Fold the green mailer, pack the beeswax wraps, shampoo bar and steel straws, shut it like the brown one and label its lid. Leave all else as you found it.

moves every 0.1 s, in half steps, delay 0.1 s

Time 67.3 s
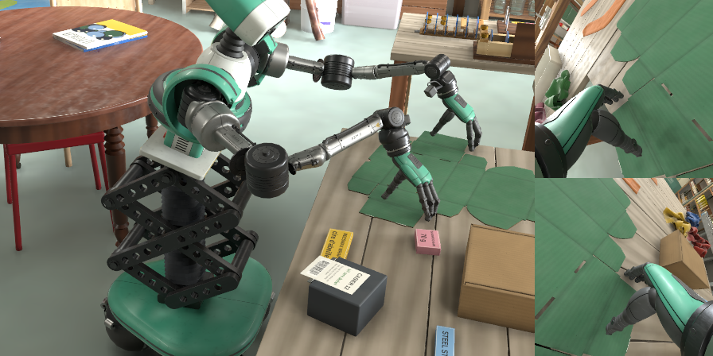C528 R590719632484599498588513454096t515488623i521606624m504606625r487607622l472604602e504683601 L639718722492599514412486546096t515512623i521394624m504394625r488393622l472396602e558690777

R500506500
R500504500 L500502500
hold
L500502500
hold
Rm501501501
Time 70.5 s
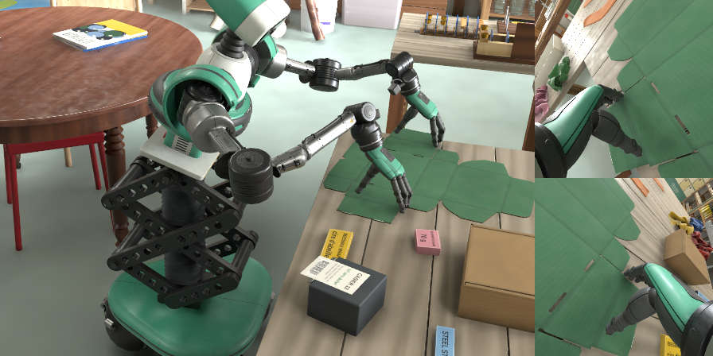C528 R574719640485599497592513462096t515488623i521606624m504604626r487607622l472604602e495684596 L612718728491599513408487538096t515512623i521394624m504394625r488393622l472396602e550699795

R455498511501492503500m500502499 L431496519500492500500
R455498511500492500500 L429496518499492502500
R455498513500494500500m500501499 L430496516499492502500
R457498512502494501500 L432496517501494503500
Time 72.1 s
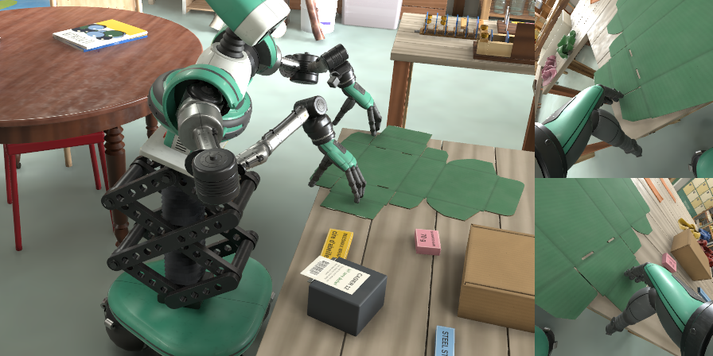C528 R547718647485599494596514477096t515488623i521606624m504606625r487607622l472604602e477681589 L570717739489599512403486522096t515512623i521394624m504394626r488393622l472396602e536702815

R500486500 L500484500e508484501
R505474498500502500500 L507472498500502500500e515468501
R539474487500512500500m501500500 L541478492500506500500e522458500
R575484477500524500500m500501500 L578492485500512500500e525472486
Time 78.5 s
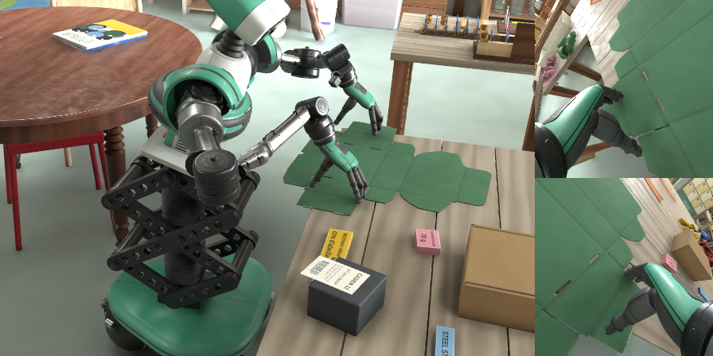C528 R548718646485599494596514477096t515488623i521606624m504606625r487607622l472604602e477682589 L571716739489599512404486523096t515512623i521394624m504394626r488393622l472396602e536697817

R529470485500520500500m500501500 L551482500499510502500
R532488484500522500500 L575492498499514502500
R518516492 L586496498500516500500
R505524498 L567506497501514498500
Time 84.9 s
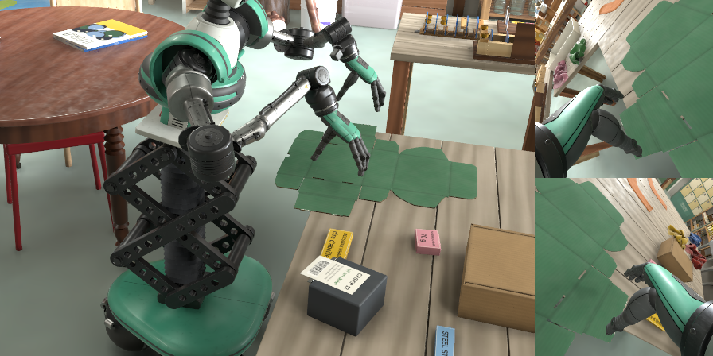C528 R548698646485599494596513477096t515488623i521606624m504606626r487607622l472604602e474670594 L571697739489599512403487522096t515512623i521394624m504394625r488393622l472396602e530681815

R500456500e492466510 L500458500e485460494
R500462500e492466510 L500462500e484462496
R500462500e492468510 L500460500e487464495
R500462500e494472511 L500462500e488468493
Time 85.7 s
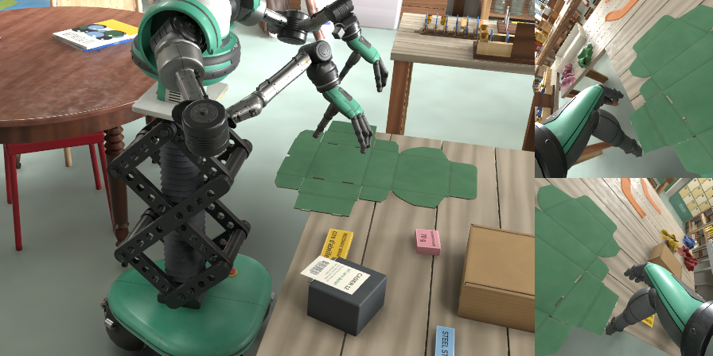C528 R548683646485599495596513477096t515488623i521606624m504606626r487607622l472604602e471657598 L571682739489599512403487522096t515512623i521394624m504394625r488393622l472396602e524666812

hold
R503496499500500500500 L502498501500500500500
hold
R498498512501500498500 L504496501497498503500
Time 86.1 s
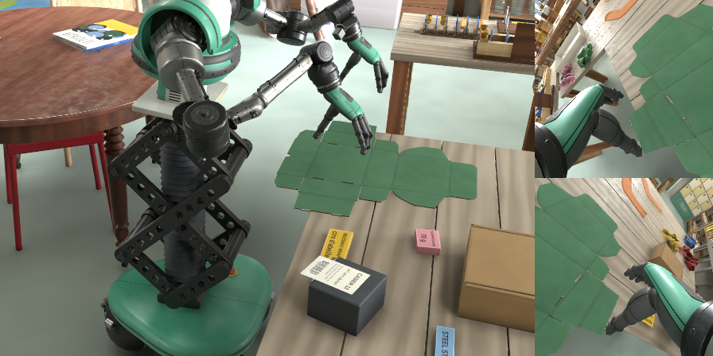C528 R548684646484599494596514477096t515488623i521606624m504606626r487607622l472604602e471658599 L571683739489599512403486522096t515512623i521394624m504394625r488393622l472396602e524667812

R495506547500500494500 L518496504489488511500
R493516581498500489500 L532498506480480518500t500497501i500505501m500505500r500504500l500503502
R493520593499500487500 L538498508477478521500t500496501r500505500
R492522595499500487500 L540498508477478521500t500496501r500504500l500503502
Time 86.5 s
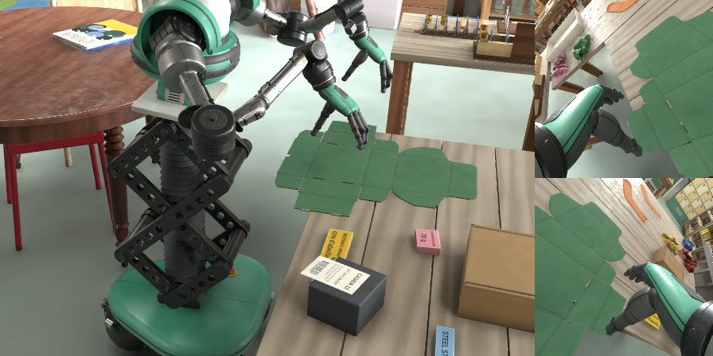C528 R547686657490599494597508477096t515488623i521606624m504606626r487607622l472604602e475662602 L575683739479598501403479515096t515511623i521398625m504397625r488396622l472397603e524667811

R492530591499502487500 L538496508477476521500
R490538588500502487500 L537496505477476521500t500496500i500504500m500505500r500503500l500502501
R491540586500500487500e534534547 L538498506478476519500t500494500i500506500m500506500r500505500l500503502
R491540586498500489500e532532551 L538500508476476519500r500505500
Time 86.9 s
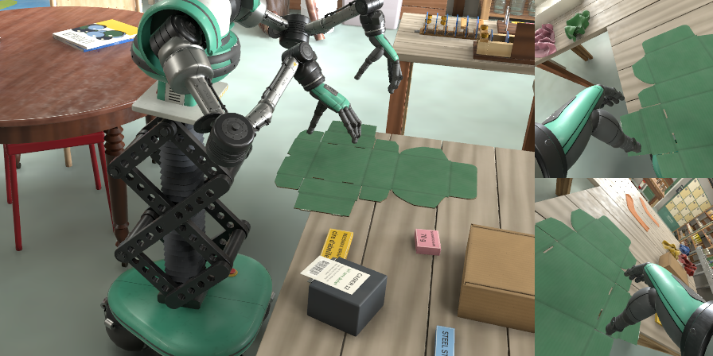C528 R546693676499600494597499476096t515488623i521606624m504606626r487607622l472604602e483670611 L583682740465591480406465503088t515505624i521402625m504401625r488400622l472400605e526669808

R493542587498500489500e530532556 L537500510476476519500t500493501i500503501l500503501
R491542586500500487500e527534559 L536500507477478521500t500499500i500501500m500501500r500502500l500503501
R491542586500500487500e526534561 L534500506477478521500t500496500i500504500m500506501r500505500l500504502
R492542585500500489500e524530567 L534500506478476519500r500505500
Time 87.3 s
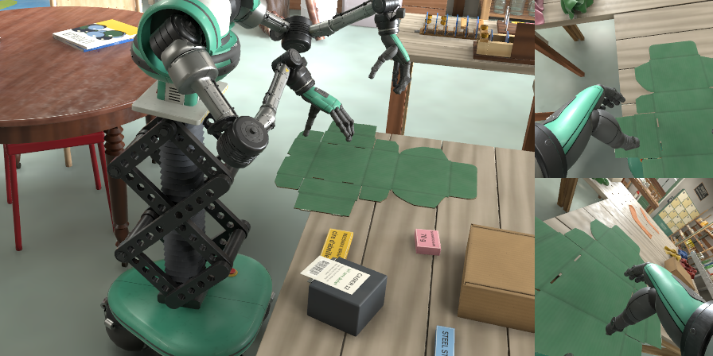C528 R544702695508599493596490475096t515488623i521606624m504606626r487607622l472604602e489677623 L590682741457580458413450496079t515500625i521406626m504405625r488404622l473408608e527669805

R494540585500500489500e519526569 L536498507478476519500i500501500m500501500r500505500
R493542576500500489500e512524560 L535504504477476521500t500484500i500508500m500504499r500506500l500503501
R494546545e500518534 L533516497477476521500t500498500i500503500m500503500r500503500l500505501
R497544514500500496500e491512507 L529526490478476519500t500497500i500504500m500505500r500505500
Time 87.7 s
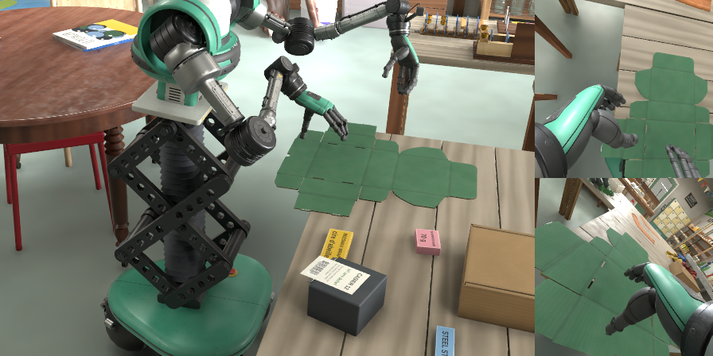C528 R543711711516598492595483475096t515488623i521606624m504606626r487607622l472604602e494683637 L598682741454564438423436491063t515490625i521413626m504411625r488412622l472410609e529670801

R496530499500500494500e491506496 L529530485478476519500t500496499i500503500m500502500r500503500
R494518498499500491500 L527532485478478519500t501479497i500511499m500505499
R496510500496500488500 L526532486477476521500t500501500i500501500m500502500
R496508500495500485500 L526532486477476521500t500492499i500506500m500506500r500506500l500506500
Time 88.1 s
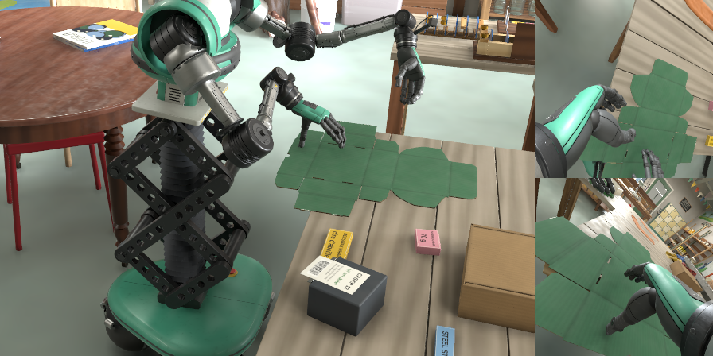C528 R543717712521597491594478475096t515488623i521606624m504606626r487607622l472604602e492685638 L604688737457545421436424491046t516479623i521420625m504416625r488415622l472413609e529672796

R496506500496500483500 L529532485477476521500t499504501i501500500m500500501r500504500l500505500
R494508500496500482500 L527532485480476520500t499497500i500507500m500505500r500505500
R493510502496500482500 L527532485478476519500t500498500i500505500m500509500r500508500l500506500
R493510502494500481500 L527532485477476521500t500497500i500505500m500510500r500505500l500504500
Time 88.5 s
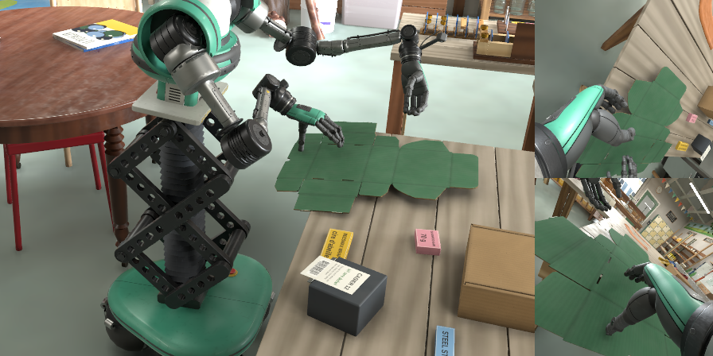C528 R542718712533594488591465476096t515487623i521606624m504606626r487607622l472604602e491686638 L611694734467525409450414495044t515481624i521424625m504420625r488421622l472419609e530674791

R496508500496500483500 L527532485477476521500i500503500m500505500r500505500l500504500
R497506501495500485500 L525530484477476521500t500497500i500505500m500505500r500505500l500504500
R497506501496500488500 L525532484478476519500r500505500
R497506501498498489500 L523528485480480518500t500493499i500504499l500504500
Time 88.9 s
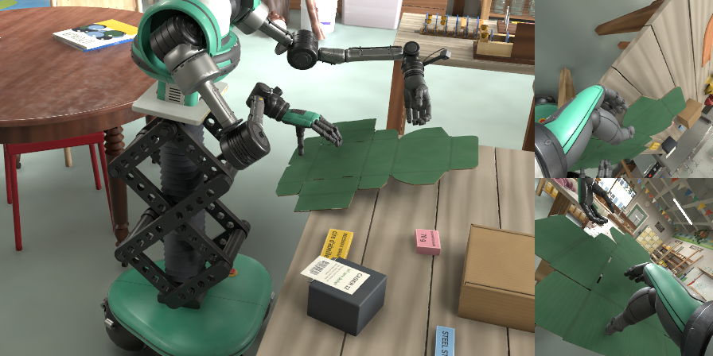C528 R542720712543589485586454477096t515487623i521606624m504606626r487607622l472604602e491687639 L617700730481504402465407504033t515477624i521430625m504429625r488429622l472425609e531675785

L514516492489488511500t500501500i500501500r500501500l500500499
Lt500499500i500502500m500501500l500502500
Lt501491498i500506499m500504499l500501500
Lt500500501i500499500m499500500
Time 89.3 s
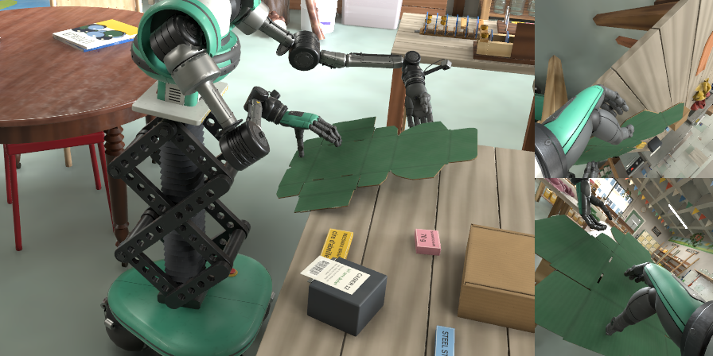C528 R542720712547587485584451478096t515487623i521606624m504606626r487607622l472604602e490687639 L619703729488496401471405508027t515475624i521433625m504431625r488430622l472428609e532675782

Rt501501500
R501500498 L499500497t499505501
R501500498499502497500 L495500496m500499500
L493500495501500503500
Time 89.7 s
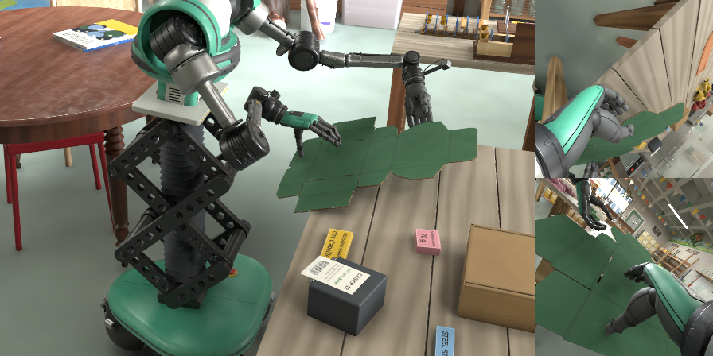C528 R542720712547587485584451478096t516488623i521606624m504606626r487607622l472604602e490687639 L619703729488496401471405507028t515475624i521431625m503431625r488430622l472428609e532675782

L494500498
R503500499 L494500498
L492500486499500502500
Rt500501500 L488498459
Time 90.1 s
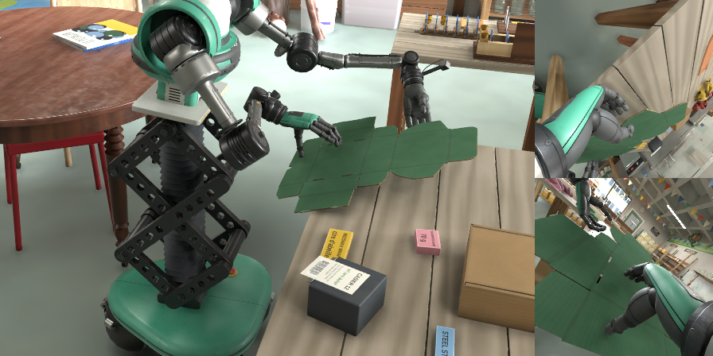C528 R542720712547587484584450477096t516487623i521606624m504606626r487607622l472604602e490687639 L618703728488496401472404507029t515475624i521431625m504431625r488430622l472428609e531676783

L483500432
Rt500502500 L479500419
L479498424
Rt500503501 L483496442500502500500
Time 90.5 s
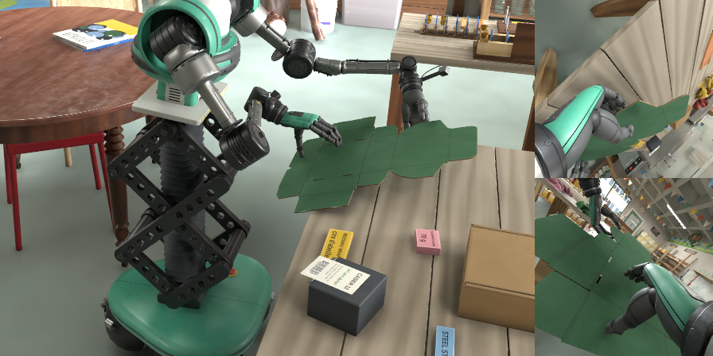C528 R542720712547587484584450477096t516488622i521606624m504606626r487607622l472604602e490687639 L614703714488496401472404507029t515475624i521431625m504431625r488430622l472428609e528680779

R500498500500500504500t500503501 L489492462501504498500
R504492500504500517500t500504501e507492494 L494490481499504491500
R507486498508500529500t500503500e510488491 L495492496499502487500
R510480497510500536500t499498500 L497492503497502484500
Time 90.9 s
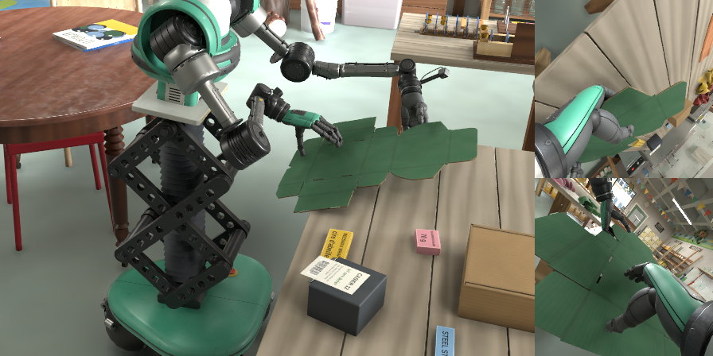C528 R543720712540591486587458477096t516492623i521606624m504606626r487607622l472604602e491686639 L612702707486496401469405508029t515475624i521431625m504431625r488430622l472428609e527682775

R508480496509500538500t499496500 L497494503497502484500
R507480498510500536500 L497494501497502486500
R507482498510500536500t500499500 L498500499495500490500
R509482499510500536500 L500500500495500490500i500501500
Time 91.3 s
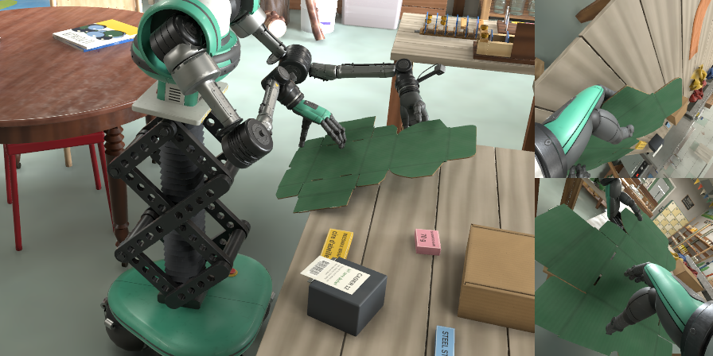C528 R543716711514599493595484475096t515488623i521606624m504606626r487607622l472604602e492685638 L611701707484496401459409510029t515475624i521431625m504431625r488430622l472428609e525684777

R507486498509500533500 L500500500497500490500
R505498498506500524500 L500500500498500489500
R503510499503500514500 L498502499497500490500
R503516499503500510500
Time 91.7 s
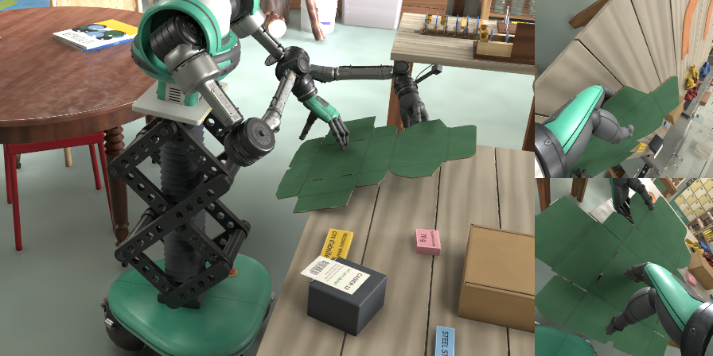C528 R544715711493600498597506475096t515488623i521606624m504606626r487607622l472604602e493685639 L612701707484495401452413512029t515475624i521431625m504431625r488430622l472428609e523686777

R503516499502500507500
R500516500
R498518499
R498520499e498500495 L502498501
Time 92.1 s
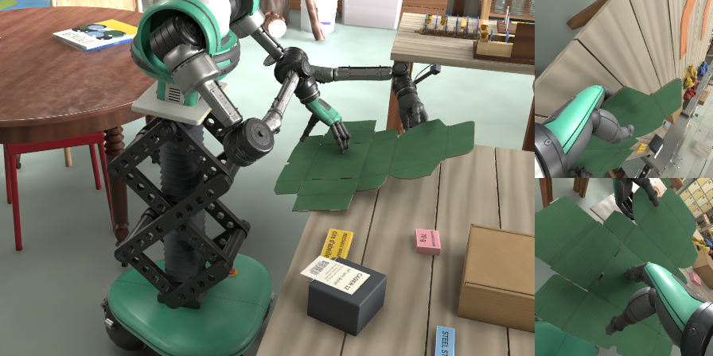C528 R544717711491600499596509475096t515488623i521606624m503606625r487607622l472604602e493685640 L611701707484495401451413513029t515475624i521430625m504431625r488430622l472428609e523686777

R496522499m501500501 L497494501500502496500i500502500
L483482504498504482500
Rm502500501 L469472508496504471500i500503500m501501500
Rm502499502 L462472509494506464500m501502500
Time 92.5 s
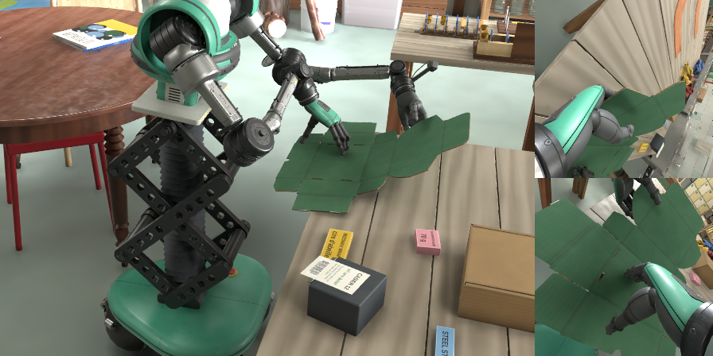C528 R544718711492600499596507475096t515488623i521606624m503607624r487607622l472604602e493685639 L609699708482495402444418514030t515475624i521430626m504430625r488430622l472428609e521687778

R498514499 L460474511494506464500
L460476511496506464500i500503499
L458480510496506464500r499502500
L460482511494506466500m500502499
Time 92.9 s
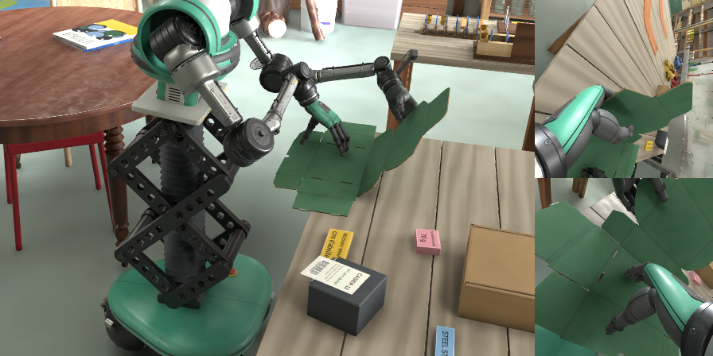C528 R544718711492600499596508475096t515488623i521606624m504607625r487607622l472604602e493685639 L600693710477498403425436518029t515475624i521432625m505431626r488430622l472428609e511694782

L459482512494504466500e454520519
Rm501498501 L460484511492502465500i500501500m499502500r500502499
L459486512492502465500
L458488510492502465500
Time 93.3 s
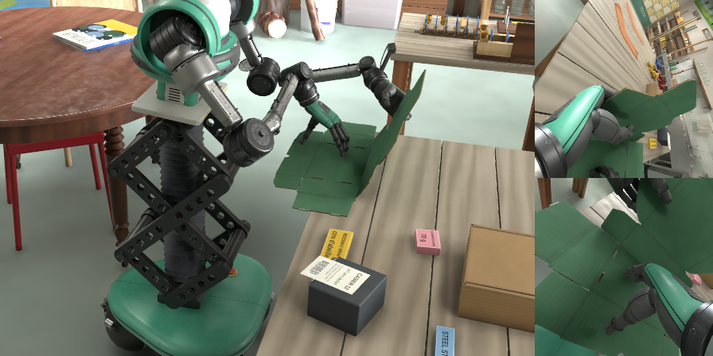C528 R544718711492600499596508475096t515488623i521606624m504607625r487607622l472604602e493685639 L592690713475500403412459522028t515475624i521432625m504431625r487430622l472428609e502698785

L457490512489500466500
L455492511489500466500i500499500m500501499r501502500
L457494512489502466500
L458498510490502464500e454508504
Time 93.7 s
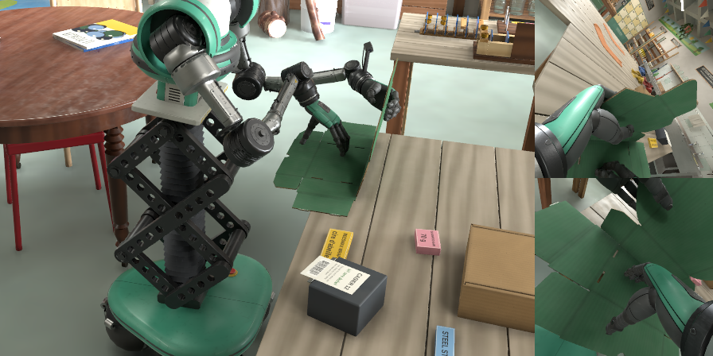C528 R544718711492600499596508475096t515488623i521606624m504607625r487607622l472604602e493685639 L582688715475500403404484524028t515475624i521432625m504431625r487431622l472428609e490702785

Rm501497502 L458502510490500464500e456504514
L455506511490500464500e458502516
L455508511489502466500r500501499e460502509
Rm502497501 L458510510491502467500e464500506
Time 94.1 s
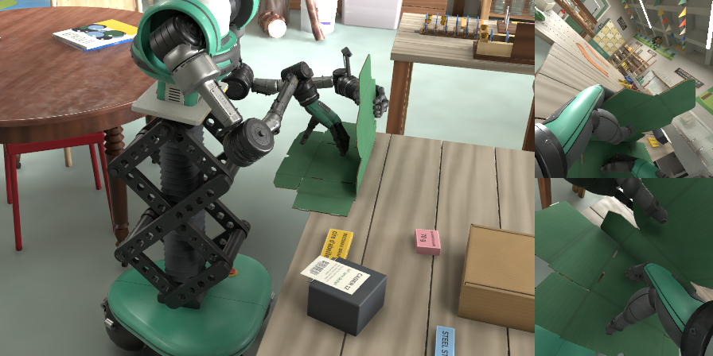C528 R544718711492600499596508475096t515488623i521606624m504607626r487607622l472604602e493685639 L573689718475500403404511524029t515475624i521431625m504431625r488431622l472428609e481703787

L458514510492502465500m501501500e467500503
L460518511490500464500e472500500
L462520509490500464500e477500500
L462522509490502464500r500501500e483500500
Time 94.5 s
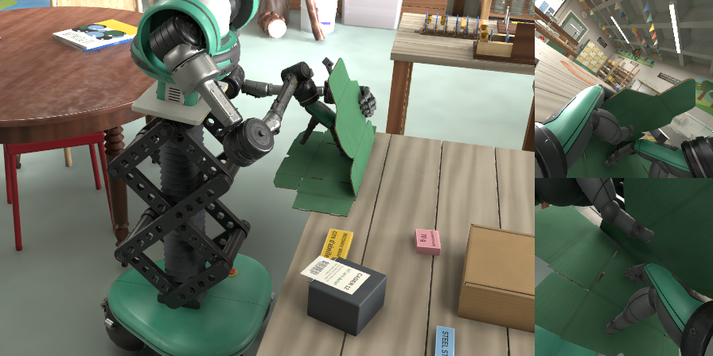C528 R544718711492600499596508474096t515488623i521606624m504607625r487607622l472604602e493685639 L564692720475500403410537523029t515475624i521431625m504431625r488431621l472428609e474703788

L462526509490502464500e487500500
L465526508490502464500e491500501
L472524507492500469500e497500503
L483516504496500483500e499500504
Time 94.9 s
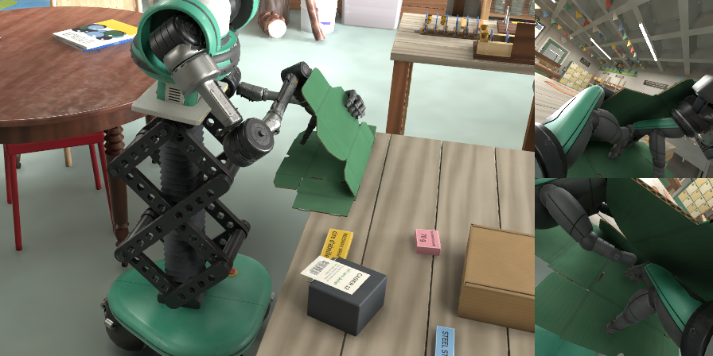C528 R544718711492600499596508474096t515488623i521606624m504607625r487607622l472604602e493685639 L557697722475500403423560520029t515475624i521431625m505431625r488431621l472428609e471703788

Rm501496501 Lm499501500
Lr500501500
hold
L504498500501500503500m500502499
L518486496504500517500i500502500r500502500
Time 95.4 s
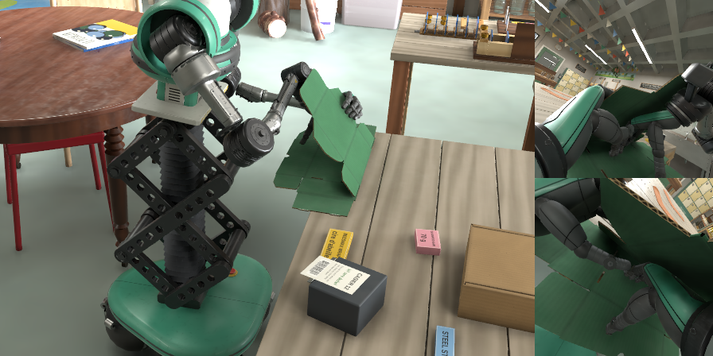C528 R544718711492600499596508475096t515488623i521606624m504607625r487607622l472604602e493685639 L556698722475500403426564519030t515475624i521430626m504430626r487430621l472428609e471703788

L533474491508500529500m500502499
L540470489510500536500
L545472489510500536500
L547476490510500536500r500499500
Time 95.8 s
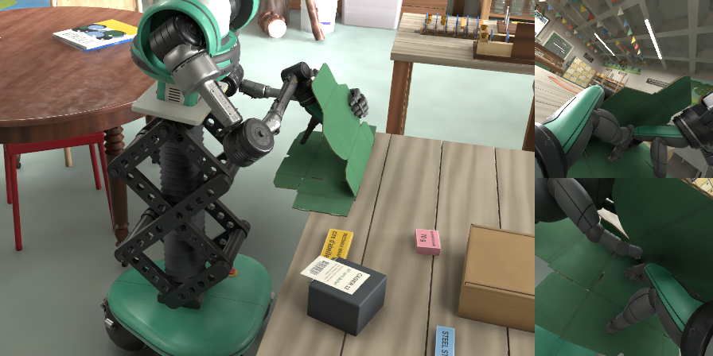C528 R544718711492600499596508475096t515488623i521606624m504607625r487607622l472604602e493685639 L561694720475500403416550522028t515475624i521431626m504432625r488432621l472428609e473702792

L547480488509500538500
L549484489509498538500m501501500
Rm501495502 L550488487510498536500m501500500
L550492487510500536500e560470540
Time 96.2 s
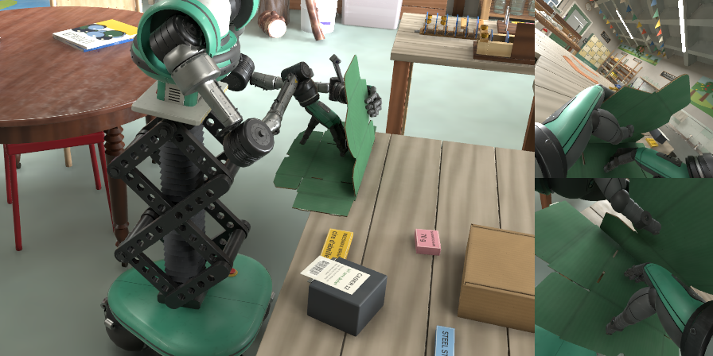C528 R544718711492600499596508475096t515488623i521606624m504607625r487607622l472604602e493685639 L571689718474500403406524525028t515475624i521431626m504432625r487431622l472428609e482699799

L551496489510500536500m500499500
L551500489510498536500
L551504489510498536500
L549508489510500536500
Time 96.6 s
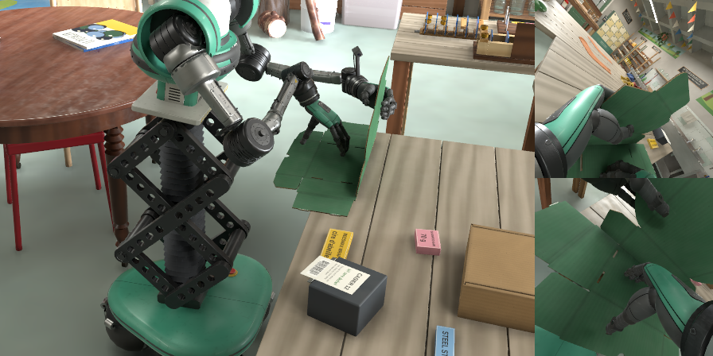C528 R544718711492600499596508475096t515488623i521606624m504606625r487607622l472604602e493685639 L581688715474499403403497526029t515475624i521431626m504431625r487431622l472428609e494693806

L551512489512500537500
L552516487512498537500
L549516495510498531500
L536510524506498519500
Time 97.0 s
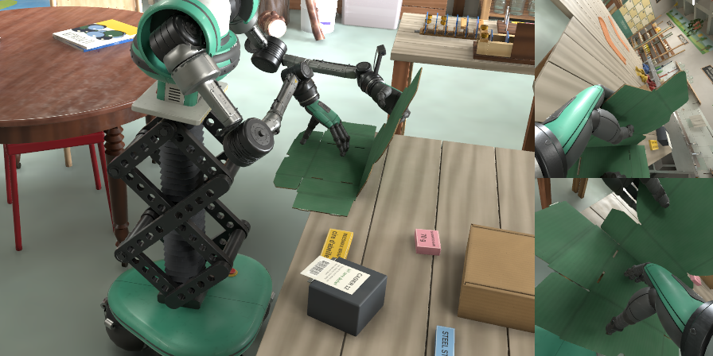C528 R544718711492600499596508475096t515488623i521606624m504607625r487607622l472604602e493685639 L592690712474500403408470525029t515475624i521431626m504431625r487431622l472428609e507686807

L525504554
L518502571
L518500571
L519500569
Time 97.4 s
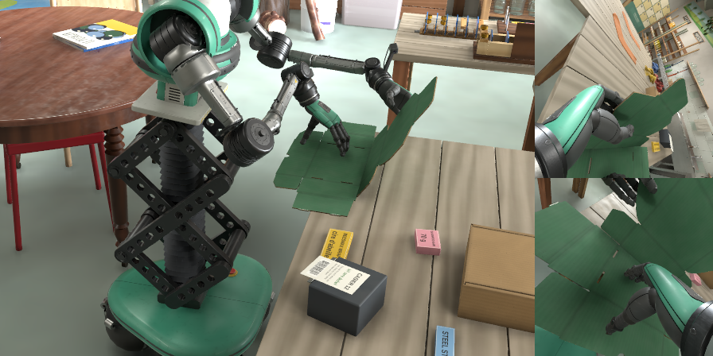C528 R544718711492600499596508475096t515488623i521606624m504607625r487607622l472604602e493685639 L598692721475500403410462523029t515475624i521431626m504431625r487431622l472428609e510684808

L517500562
L509500538
L503500514
hold
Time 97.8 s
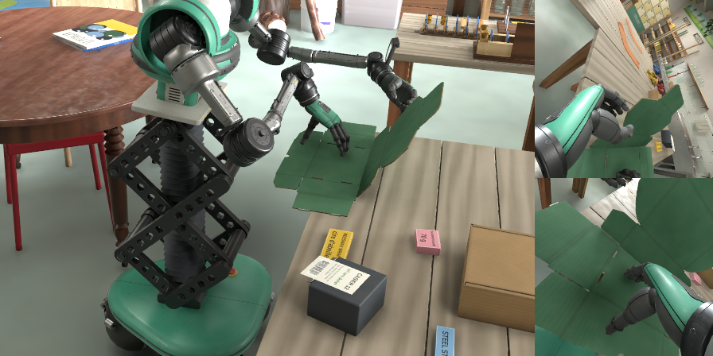C528 R544718711492600499596508475096t515488623i521606624m504606625r487607622l472604602e493685639 L601692734475500403410462523029t515475624i521432626m504431625r487431622l472428609e509682811

L501500498
hold
Rm501495501
hold
L503500499
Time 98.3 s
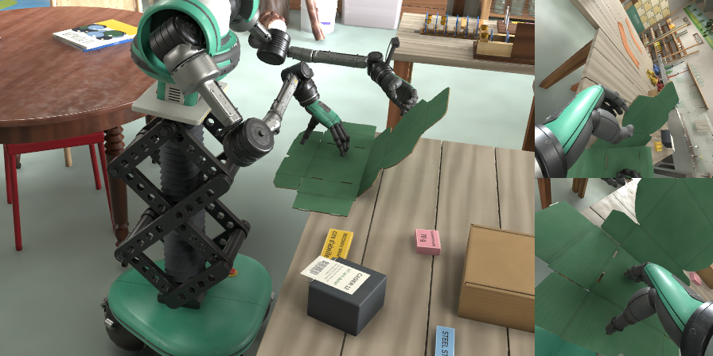C528 R544718711492600499596508475096t515488623i521606624m504606625r487607622l472604602e493685639 L601692734475500403410462523029t515475624i521432626m504431625r487431622l472428609e509682811

hold
hold
L500500500
R496504500e490506505 L500494500
R496492500e474506514 L500480500e497490490
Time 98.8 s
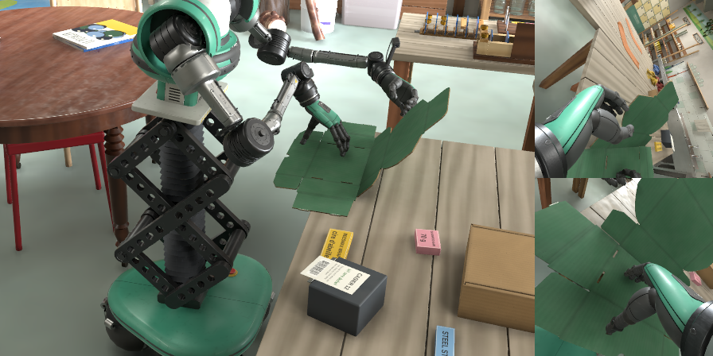C528 R544718711492600499596508475096t515488623i521606624m504606625r487607622l472604602e493685639 L601692733475500403410462523029t515475624i521432626m504431625r487431622l472428609e509682811

R497474501e462496522 L500462500e495480479
R497454501m499500500e460484528 L498450499e493470474
R497444501500500500500m499504499e463478529 L498444499501500498500e495466474
R498448499e469474525 L498450499e495464479
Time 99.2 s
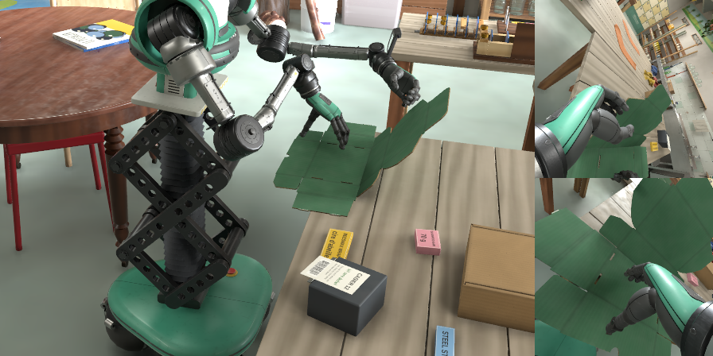C528 R544711711490599500596510475096t515488623i521606624m504603626r487607622l472604602e487684643 L601683733475500403410462523029t515475624i521432626m504431625r487431622l472428609e509678808

R501458498e474470518 L500458500e496464482
R500462500e474470518 L500462500e496464482
R499462502e474470518 L500462500e498462482
R497458501e473470522 L500460500e498462482
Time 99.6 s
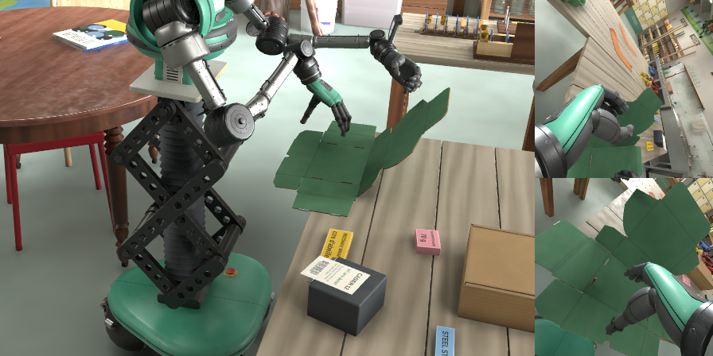C528 R544701711490599499596510475096t515488623i521606624m504606625r487607622l472604602e481678648 L601673733475500403410463523029t515475624i521432626m504431625r487431622l472428609e507671804

R498460499e471472526 L500460500499500502500e500462478
R498470499e467472524 L500470500e498464476
R500484500e469484525 L500486500e498476478
R500496500500500500500e478498519 Le499492485
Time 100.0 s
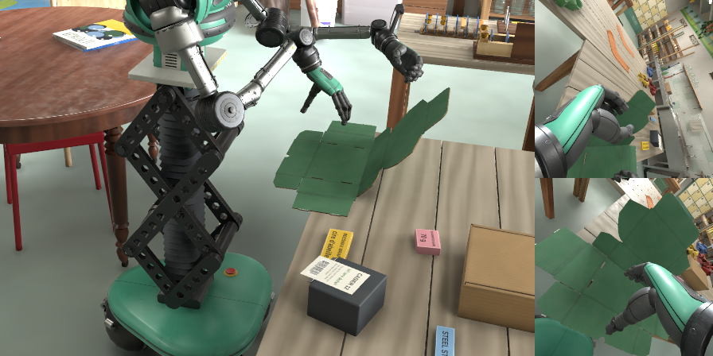C528 R544694711490599500596510475096t515488623i521606624m504606625r487607622l472604602e475672653 L601666734475500403410462523029t515475624i521432626m504431625r487431622l472428609e507663799

hold
hold
hold
hold
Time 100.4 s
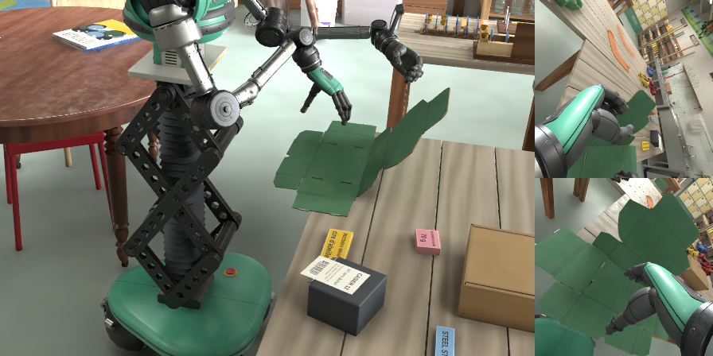C528 R544694711489599500596510475096t515488623i521606624m504606625r487607622l472604602e472671655 L601667734475500403410462523029t515475624i521432626m504431625r487431622l472428609e507662797

Lt500502500i500497500m500501500
Lt500510502i499487502m500510494r500506497l501502500
Lt500523502i496475501m501521477r501519484l504516494
Lt500531499i495470498m501521462r502528464l507531477
Lt500526496i496477496m500513461r502520457l505529459
